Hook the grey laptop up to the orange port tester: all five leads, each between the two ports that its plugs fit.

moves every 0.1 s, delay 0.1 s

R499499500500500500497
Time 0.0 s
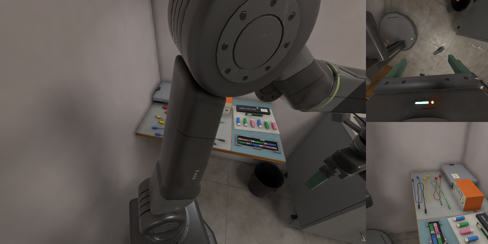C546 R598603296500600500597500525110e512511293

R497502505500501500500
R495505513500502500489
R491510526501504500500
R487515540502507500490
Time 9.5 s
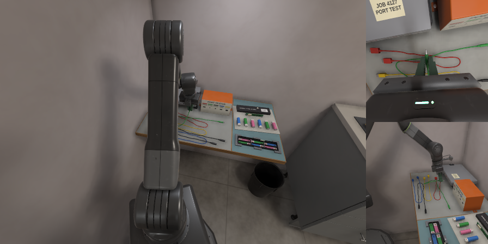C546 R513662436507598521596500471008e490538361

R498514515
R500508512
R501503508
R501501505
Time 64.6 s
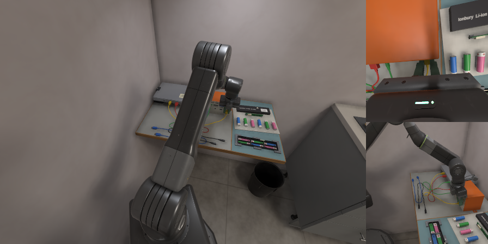C546 R571668436505598521597500475014e524553367

R502499508
R501499504
R500499500
R499499498
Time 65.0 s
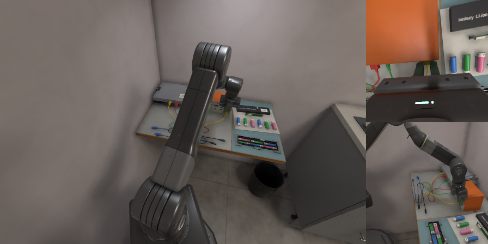C546 R572668436505598521597500475014e524554367

R498498496
hold
hold
R498498496500500500510
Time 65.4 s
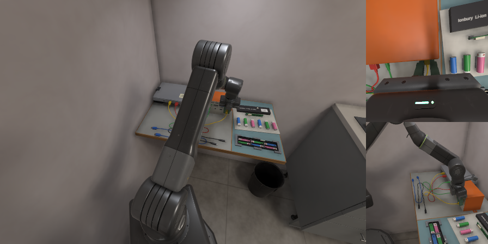C546 R571668435506597523597500475014e523552365

hold
hold
hold
hold
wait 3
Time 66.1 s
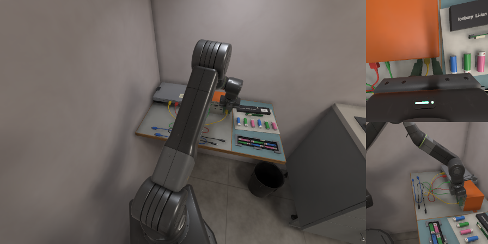C546 R571668435506597523597500475024e523552365

R500499500
R500494498
R499487495500501500500
R497481490500505500500
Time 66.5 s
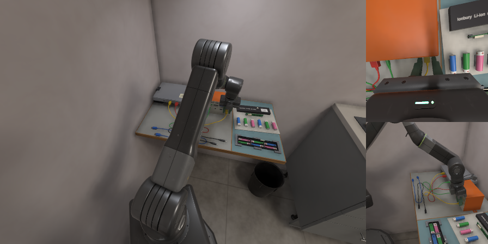C546 R571666434506597523597500475024e523550364

R496478485500511500500
R494483477500521500500
R493491471500530500500
R492496468499534500500
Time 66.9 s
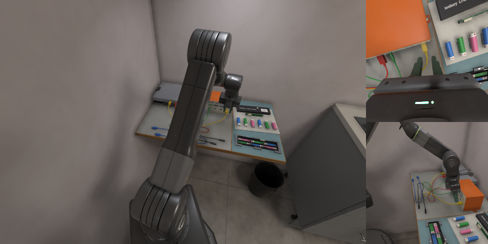C546 R569659426511597520588500452024e520543359

R492498467499535501500
R492498467500536501500
R491498466500536500500
R491497467500536500500
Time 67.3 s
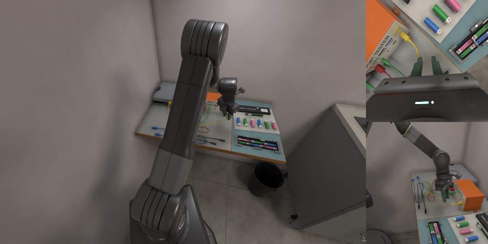C546 R566658412519598511551500414024e515537354

R491498467500536501500
R491498466499536501500
R490498466499536501500
R491502470500531500500
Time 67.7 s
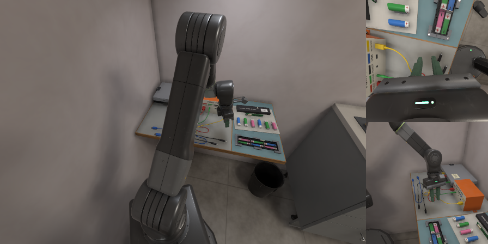C546 R562658398521598499498500400024e512532350

R493507475500524500500
R494514482500514501500
R496518487500506501500
R498516492500502500500
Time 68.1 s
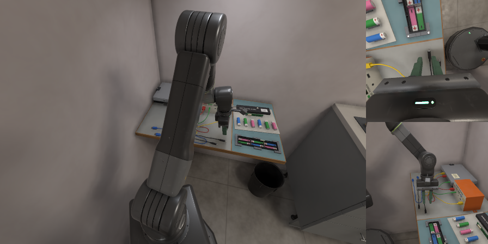C546 R559664388519598493467500406024e513532349

R498511495
R498505498
R499501499
hold
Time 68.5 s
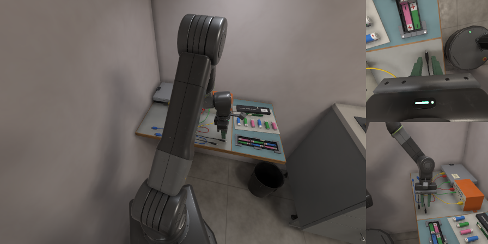C546 R558667387519598493467500406024e514534351

hold
R499503500
R499508500
R498513500500499500500
R497517499500498500500
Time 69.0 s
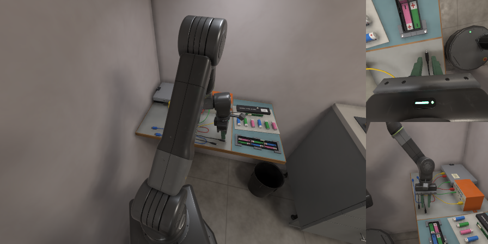C546 R558669387519598493467500406024e514535352

R497518499
R498516499501499500500
R499510500
R499505499
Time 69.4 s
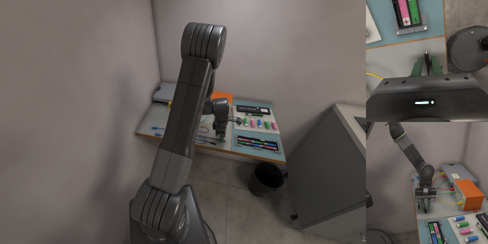C546 R558677387519598494469500405024e516539357

hold
R499500499
R500499499500500500476
R500499499
hold
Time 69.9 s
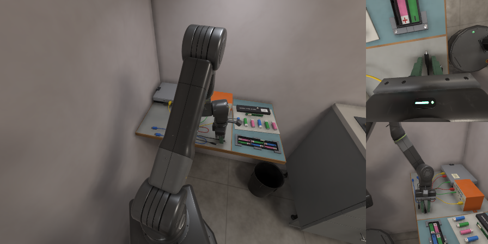C546 R558678387519598494469500405024e516540358

hold
hold
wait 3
R499494499
R499487499
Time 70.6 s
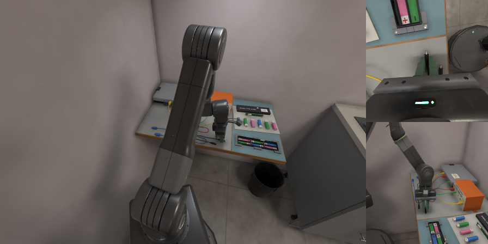C546 R558678387519598494469500405009e516540358

R499478500500498499500
R499472502500495499500
R498472508500487500500
R498476514500479500500
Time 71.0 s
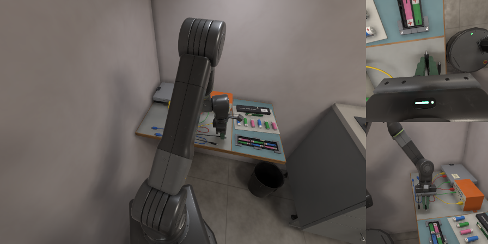C546 R557670388520598495473500404009e513535353

R497481519500473500500
R496484523500469500500
R495489525500467500500
R495493526500466500500
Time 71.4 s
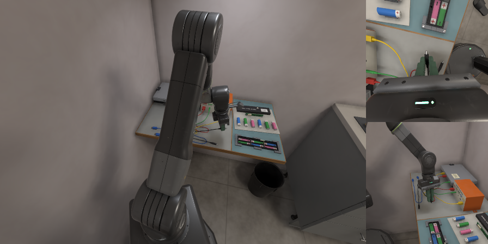C546 R556661396521598502512500401009e510531349

R496496526500466500500
R496498527501466500500
R495500527501466500500
R495500527500466500500
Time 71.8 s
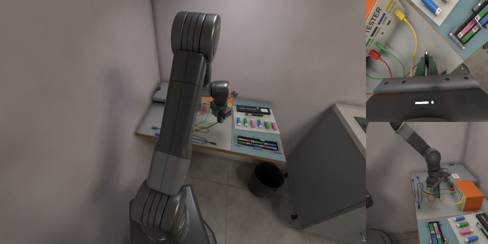C546 R555659410516598514565500424009e510533352

R495500527500467500500
R495502527501469500500
R496506525501475499500
R496511523500482500500
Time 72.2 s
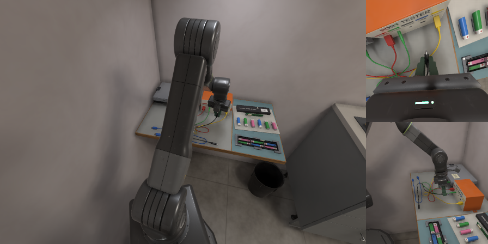C546 R553660421508598519591500459009e511537356

R497514521500490500500
R500514518
R501510514
R501505510
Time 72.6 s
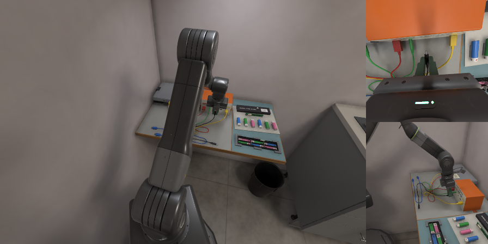C546 R552667432505598520597500475009e513546364

R501501506
R500500504
hold
hold
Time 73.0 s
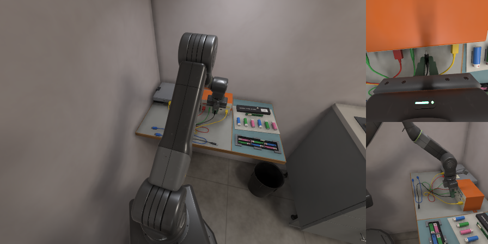C546 R553668435505598520597500475009e513547365

R500498499
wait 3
R500499500
R500499501
R500499503500499500500
